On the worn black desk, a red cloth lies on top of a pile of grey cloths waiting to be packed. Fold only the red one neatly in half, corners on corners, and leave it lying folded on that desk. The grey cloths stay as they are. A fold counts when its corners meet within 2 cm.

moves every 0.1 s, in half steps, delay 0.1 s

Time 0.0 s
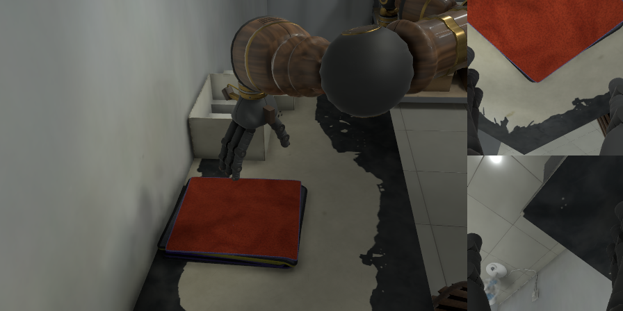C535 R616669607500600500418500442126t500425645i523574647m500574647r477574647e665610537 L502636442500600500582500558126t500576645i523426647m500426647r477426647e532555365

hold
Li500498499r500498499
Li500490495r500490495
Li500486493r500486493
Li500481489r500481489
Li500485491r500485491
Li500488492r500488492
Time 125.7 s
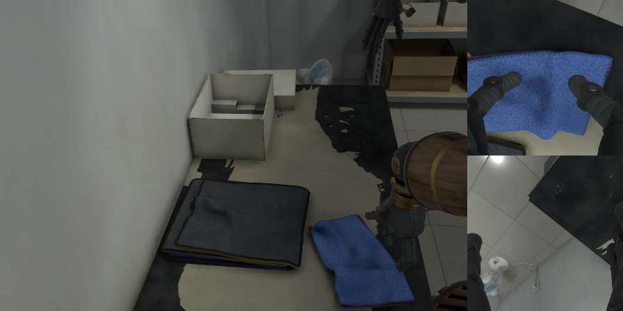C535 R616647607500600500418500442126t500425645i523574647m500574647r477574647e665588537 L569678407500600502508502400046t500533645i523398630m500469646r477399631e583574335

L482500495
L464500493500498500500
L452502492
L445504489500496500500
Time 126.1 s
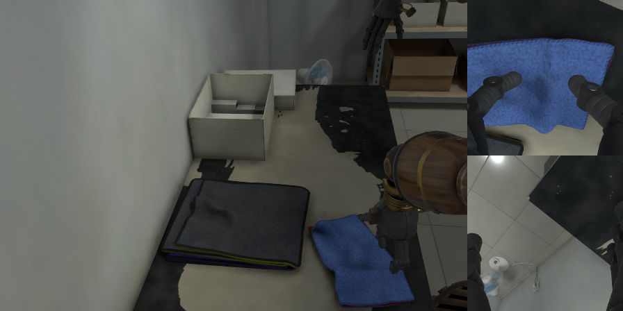C535 R616647607500600500418500442126t500425645i523574647m500574647r477574647e665588537 L564678406500600502509502400046t500533645i523398630m500469646r477399631e577571336

L443504489
L445504489500498500500
L445508491502498500500
L447514492
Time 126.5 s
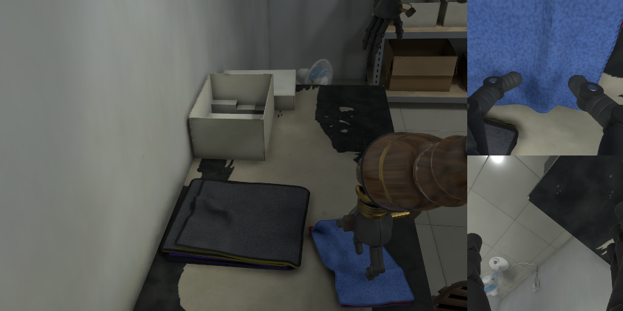C535 R616647607500600500418500442126t500425645i523574647m500574647r477574647e665588537 L550680404500600503511503401046t500533645i523398630m500469646r477399631e562563340

L460524493500498500500
L478532496
L492530497
L500522500t500504500m500496500
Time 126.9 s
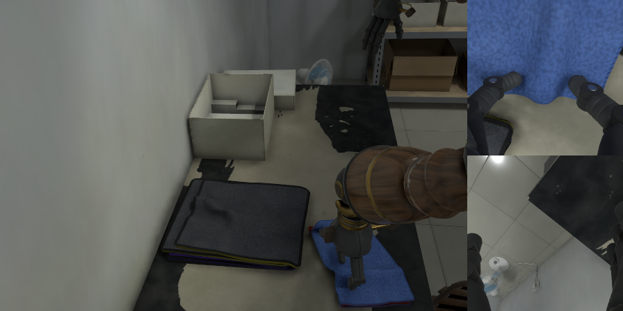C535 R616647607500600500418500442126t500425645i523574647m500574647r477574647e665588537 L544686403500600503512503401046t500533645i523398630m500469646r477399631e567571341

L502512500t500513500m500487500
L500504500t500521500m500480500
Lt500523499
Lt500520499m500490500
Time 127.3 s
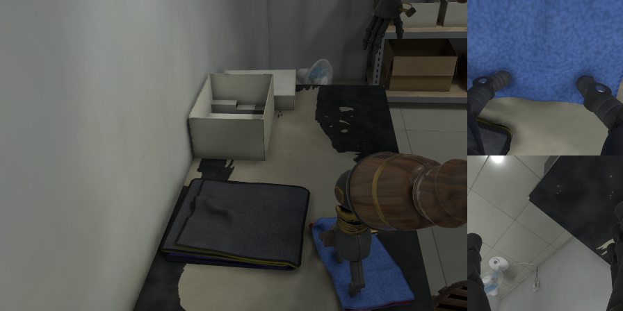C535 R616647607500600500418500442126t500425645i523574647m500574647r477574647e665588537 L544688403500600503512503401078t500548645i523398630m500452647r477399631e570574341

Lt500515498m500495500
Lt500510498m500497500
Lm500497500
Lt500506499m500495500
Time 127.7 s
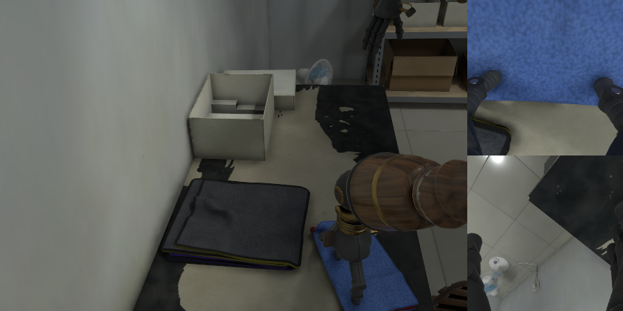C535 R616647607500600500418500442126t500425645i523574647m500574647r477574647e665588537 L544688403500600503512503401094t500560644i523398630m500448647r477399631e570574341

L500490498t500506499m500492499
L500480500t500505500m500492499
L501472506t500499501m500497500
L499468514t500495502m500501500
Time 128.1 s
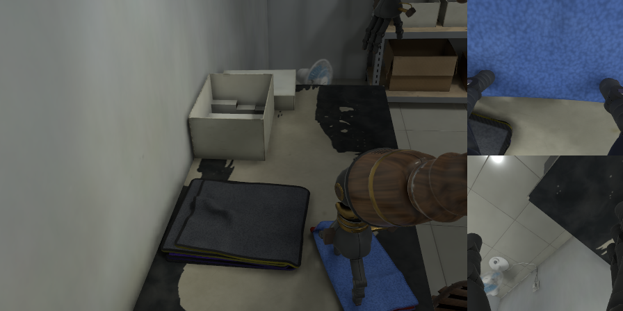C535 R616647607500600500418500442126t500425645i523574647m500574647r477574647e665588537 L544684403500600503512503401107t500565643i523398630m500441646r477399631e565569341

L496468520500498500500t500494501
L496470526500496500500t500495501
L496476530500494500500
L494484528500494500500
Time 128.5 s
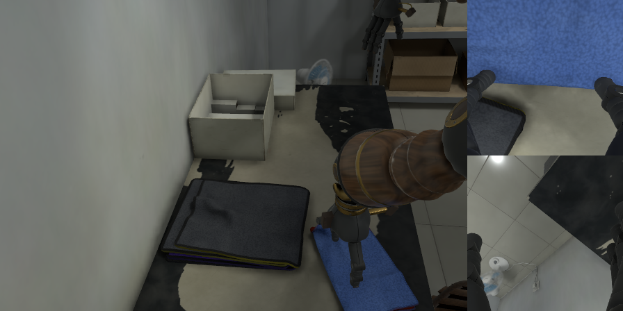C535 R616647607500600500418500442126t500425645i523574647m500574647r477574647e665588537 L543678409499600503515503401099t500559645i523398630m500442646r477399631e559564343

L497492516500496500500
L500496506
hold
hold
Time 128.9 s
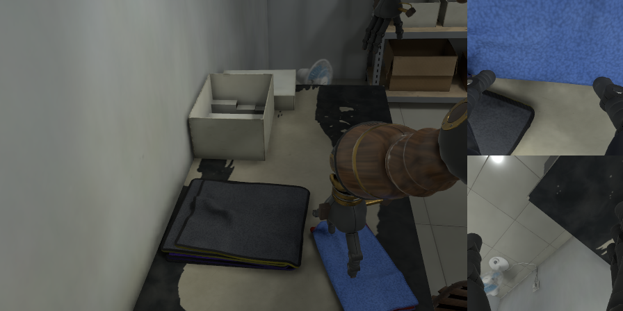C535 R616647607500600500418500442126t500425645i523574647m500574647r477574647e665588537 L543677411499600503517503401098t500559645i523398630m500442646r477399631e559566344

L493500507502500500500t500497500m500505500r500498498
L487502515502498500500t500489500m500513500
L484502519502498500500m500513500
L482502519504498500500t500491500m500506500r500498498
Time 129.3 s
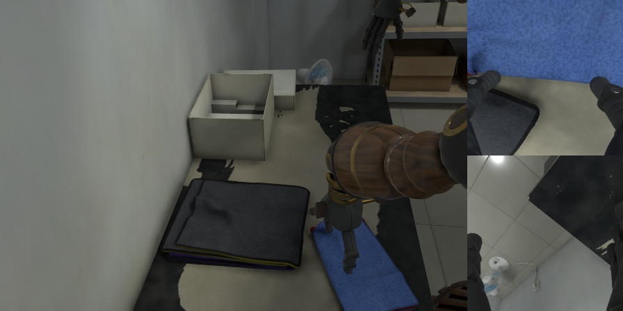C535 R616647607500600500418500442126t500425645i523574647m500574647r477574647e665588537 L541677413499600504518504402085t500553645i523398630m500450646r477399631e560568344

L482506519t500494500m500505500
L484508519504498502500t500495500
L485510517506498502500t500500501i500500499m500511500r500498498
L487512515506498500500t500501500i500499499m500501500
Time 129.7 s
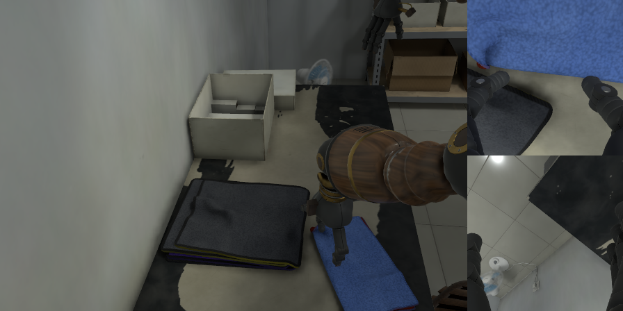C535 R616647607500600500418500442126t500425645i523574647m500574647r477574647e665588537 L536679418498600507519507402070t500547645i523399631m500459646r477400632e563575346

L491518509506498500500m500500501
L496522506t500497499m500496500r500496496
L498524502502500502500i500497497m500498500
L500524500t500497500
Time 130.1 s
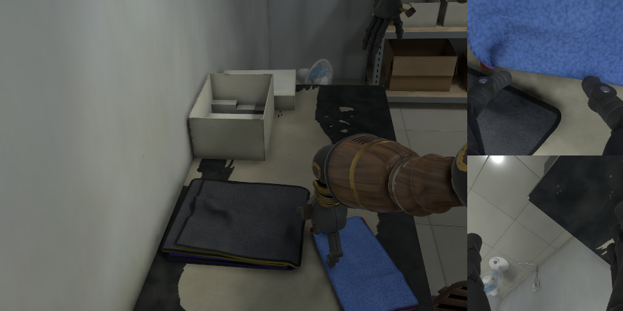C535 R616647607500600500418500442126t500425645i523574647m500574647r477574647e665588537 L535684419498599510520510403070t500546645i523400631m500458647r477400632e568581347

L500520500i500497497
L502516500t500502500m500497500
L500510502t500502500
L500504504498500500500t500504500m500496500
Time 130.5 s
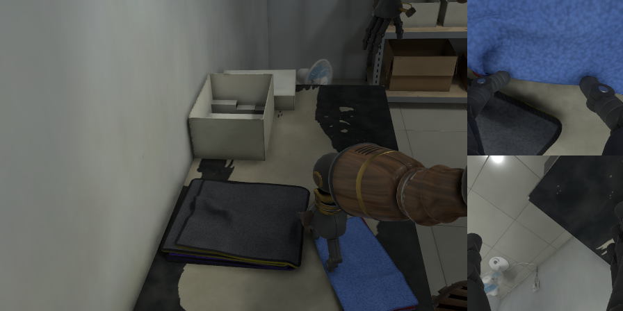C535 R616647607500600500418500442126t500425645i523574647m500574647r477574647e665588537 L535687420498599510520510402072t500545645i523400631m500456647r477400632e571586349

L500504506t500505500m500497500
L500502506t500506500m500497500
L500502506500500498500t500507500m500496500
L500502506498502498500t500507500
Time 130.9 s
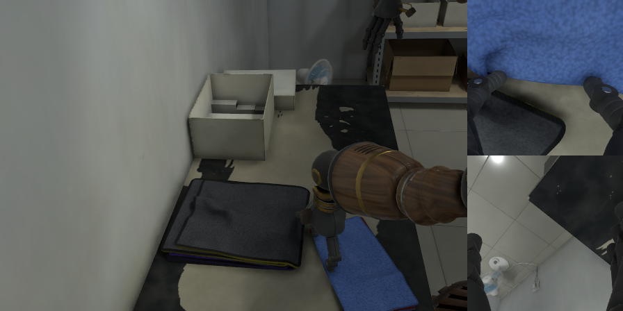C535 R616647607500600500418500442126t500425645i523574647m500574647r477574647e665588537 L535687421498600508519509402080t500550645i523400631m500452647r477400632e572588350

L500502506t500509500m500495500
L500502506m500497500
L500502504500500500500t500509500m500494500
L500502504498502500500t500506500m500497500
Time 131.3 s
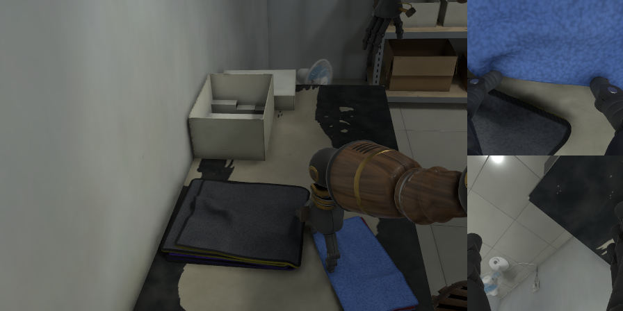C535 R616647607500600500418500442126t500425645i523574647m500574647r477574647e665588537 L535687423499600507519507402091t500557645i523400631m500448647r477400632e573590352

L500502504t500509499m500492500
L500504504500502500500t500506499m500494499
L501502506500502500500t500509499m500493500
L501502506m500496500
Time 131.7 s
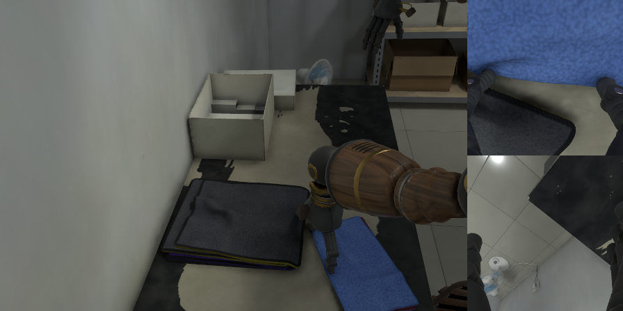C535 R616647607500600500418500442126t500425645i523574647m500574647r477574647e665588537 L535687424499600506517506402104t500564644i523400631m500442647r477400632e574592353

L500502504500502500500t500510499m500494500
L500502504t500507499
L502502504500502500500t500507499m500492499
L502502504t500504499m500495499
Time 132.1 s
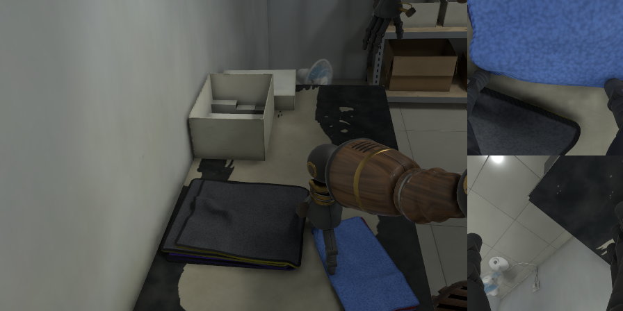C535 R616647607500600500418500442126t500425645i523574647m500574647r477574647e665588537 L535688425500600505516505401119t500572643i523400631m500435647r477400632e574594355

L500500506500502500500t500503500m500496500
L500500506m500497500
L502500504502502500500t500500501m500497500
L502500504t500498502
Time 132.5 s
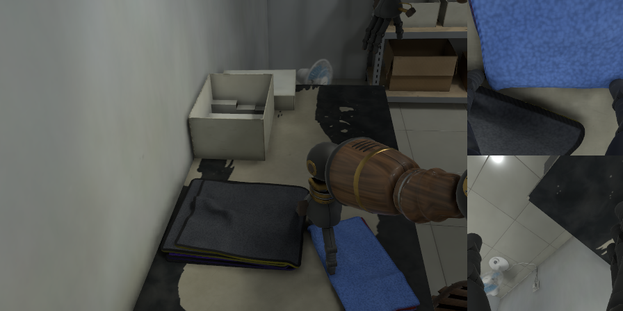C535 R616647607500600500418500442126t500425645i523574647m500574647r477574647e665588537 L535688426500600505514505401126t500576643i523400631m500430646r477400632e575595355

Lt500496502
L500498502t500497502m500497500
L500492500t500497503
L500486500t500496503
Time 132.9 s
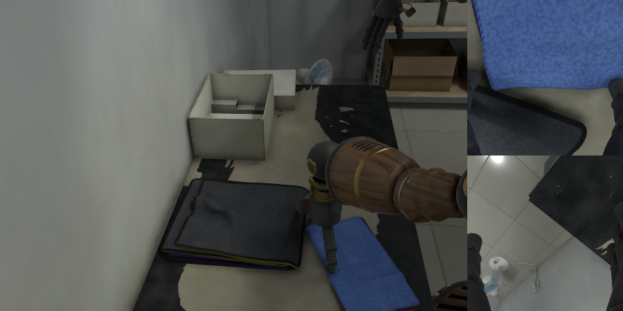C535 R616647607500600500418500442126t500425645i523574647m500574647r477574647e665588537 L535687427500600505514505401126t500575645i523399631m500427646r477400632e575595355

L500476500
L500466500t500501500
L502460498500502500500t500503499
L506458497498502500500
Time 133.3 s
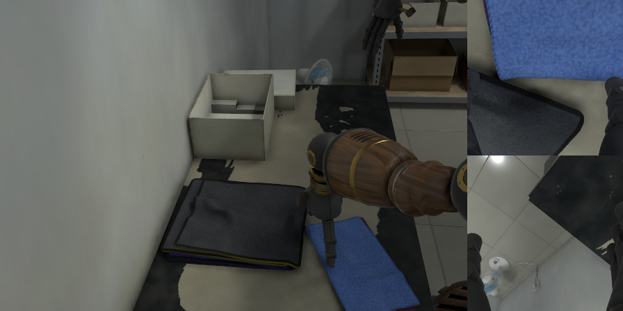C535 R616647607500600500418500442126t500425645i523574647m500574647r477574647e665588537 L535680426499600505513505401126t500574646i523399631m500426646r477400632e570588352

L513460491496500500500t500502499
L517464485
L519470486498500500500
L521476488
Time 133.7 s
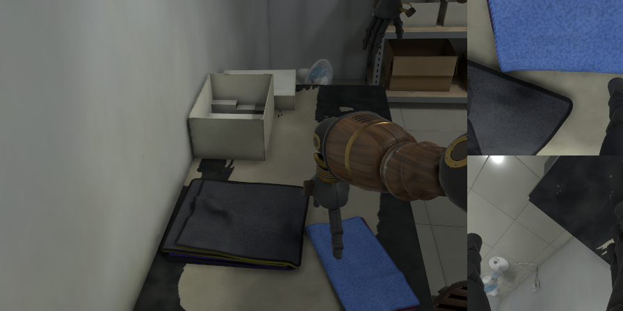C535 R616647607500600500418500442126t500425645i523574647m500574647r477574647e665588537 L538673424499600503513503401126t500575645i523399631m500426646r477400632e564580349

L513486493
hold
L500500500
hold
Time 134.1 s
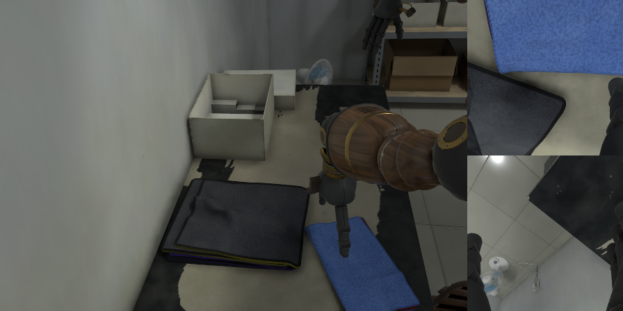C535 R616647607500600500418500442126t500425645i523574647m500574647r477574647e665588537 L540670423500600503513503401126t500575645i523399631m500426646r477400632e561574347

L498500500t500496500i500498498m500505501r500497497
L481498508500504502500t500488500m500513501
L464494517500508502500m500513500
L450494526500510504500t500490499m500511499
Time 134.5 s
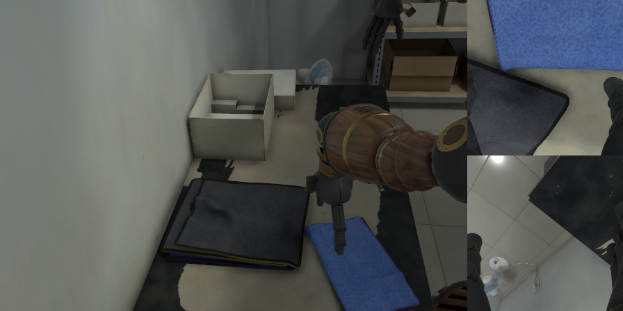C535 R616647607500600500418500442126t500425645i523574647m500574647r477574647e665588537 L536670425499600503510503401110t500566646i523400631m500438647r477401632e560576349

L441496531500512504500t500492499m500510499
L437496533500514504500t500493500m500512500
L433494535500514506500t500494500m500513500
L431496536499514508500t500493500m500512500
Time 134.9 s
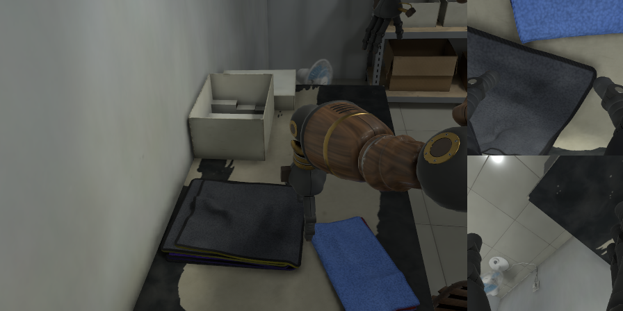C535 R616647607500600500418500442126t500425645i523574647m500574647r477574647e665588537 L522669432496600503500503400089t500558645i523400631m500452646r477401632e560585357

L433498537501514506500t500492499m500505500
L433498537501516506500t500491499m500504500
L431498536499516508500t500491500
L433500539499514508500t500497500
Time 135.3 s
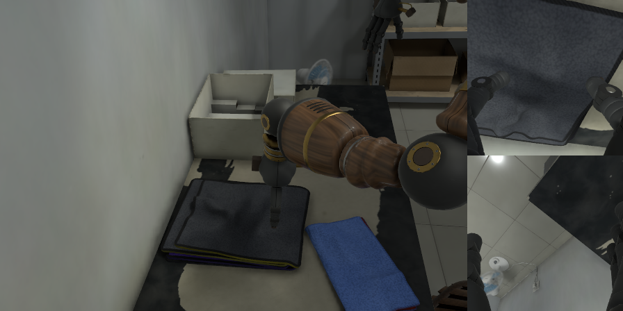C535 R616647607500600500418500442126t500425645i523574647m500574647r477574647e665588537 L506669440492600504488503401073t500549645i523400631m500458646r477401632e559594369

L433500539501514508500t500496500i500499499m500512499r500498498
L433502539501516508500t500499500i500498498m500501500r500497497
L433504539503516508500t500496500m500498500
L435508539503516508500t500496500i500497497r500496496
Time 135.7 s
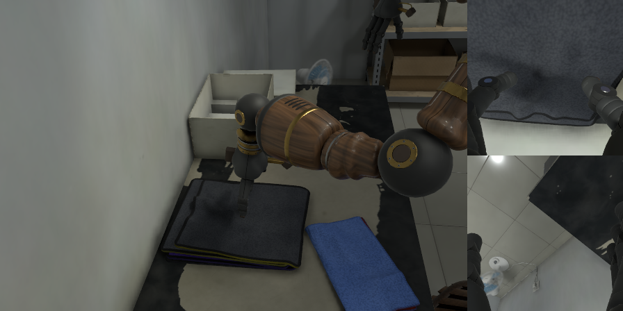C535 R616647607500600500418500442126t500425645i523574647m500574647r477574647e665588537 L493669448488599506478503403066t500547645i523401632m500463646r477402633e557599379

L435510537501516510500i500496496
L435514537503516510500
L437518535503516508500i500497498
L446526528501512506500r500496496
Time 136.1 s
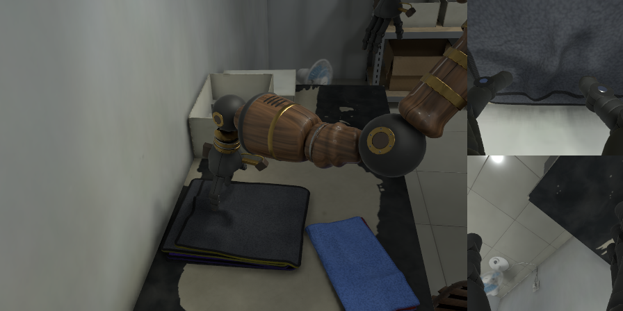C535 R616647607500600500418500442126t500425645i523574647m500574647r477574647e665588537 L476673457483598510464503407066t500543645i523400632m500460646r477402633e553601398

L456534520i500497497
L475540512
L492538503500500502500r500493494
L500532500
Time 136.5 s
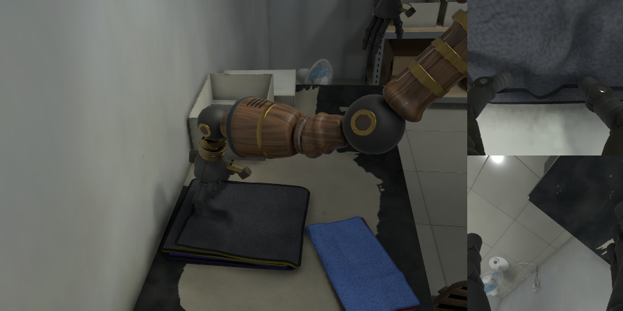C535 R616647607500600500418500442126t500425645i523574647m500574647r477574647e665588537 L470681460482598511462503408066t500543645i523398629m500460646r477401633e551601410

L500522498t500504500m500495500r500496496
L500510500t500512500m500487500r500499499
L502502502t500520500m500479500
L502500502t500524499m500476500r500497498
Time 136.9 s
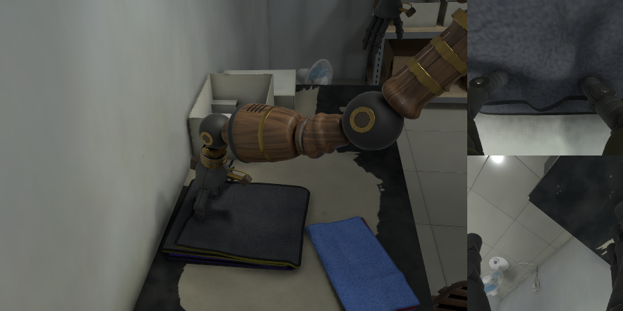C535 R616647607500600500418500442126t500425645i523574647m500574647r477574647e665588537 L470684460481598511462503408078t500548645i523397629m500452647r477399631e551601412

Lt500522497m500480498
L500500500t500518496m500486498r500499499
L502500502
Lt500506498m500501500
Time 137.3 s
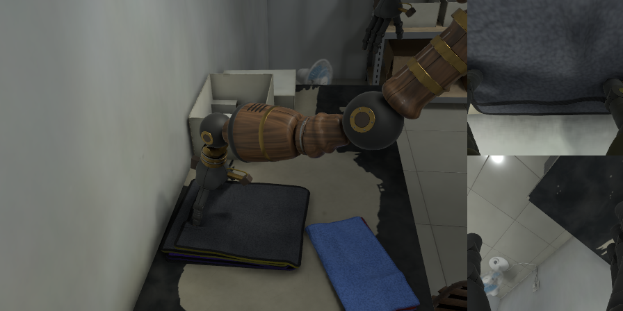C535 R616647607500600500418500442126t500425645i523574647m500574647r477574647e665588537 L470684461481598510462502408125t500571643i523397629m500429645r477397629e551601412

Lt500502499m500507501
L500500500t500490503i500501501m500507503
L502498502t500482504i500504504m500513504r500503503
L502490502t500477504i500506505m500521504r500506505
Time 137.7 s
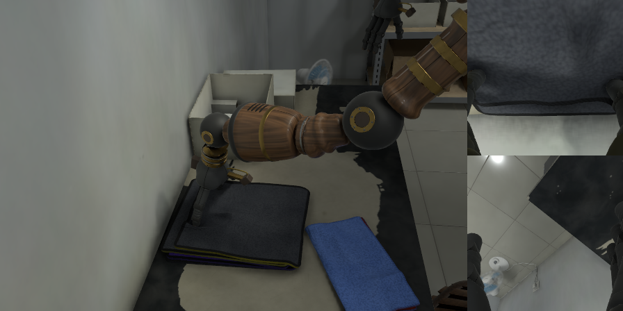C535 R616647607500600500418500442126t500425645i523574647m500574647r477574647e665588537 L470684461481598510462503408114t500567644i523398630m500435648r477398630e551601412

L502482500t500474502i500506505m500531503r500506505
L500470500t500480501i500506505m500525501r500506505
L500466500t500490500i500506505m500510500r500506505
L500478500t500518498i500494494m500476496r500494495
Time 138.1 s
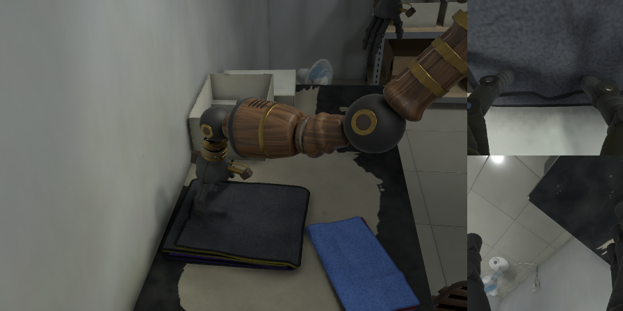C535 R616647607500600500418500442126t500425645i523574647m500574647r477574647e665588537 L470679461481598511462503408063t500544647i523405636m500463650r477405636e551601409

Lt500522498i500495495m500473496r500495495
Lt500518498i500495496r500493494
Lm500491498
L500498500
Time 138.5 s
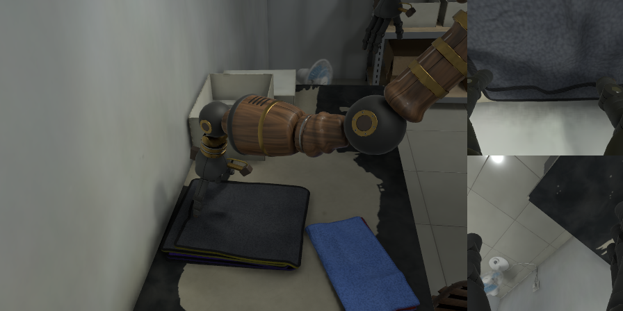C535 R616647607500600500418500442126t500425645i523574647m500574647r477574647e665588537 L470678461481598510462503408109t500564645i523402633m500438647r477398630e551601409

Li500496496r500499499
Li500496497
L502496498t500503500m500498500
L506478495t500508501m500490500
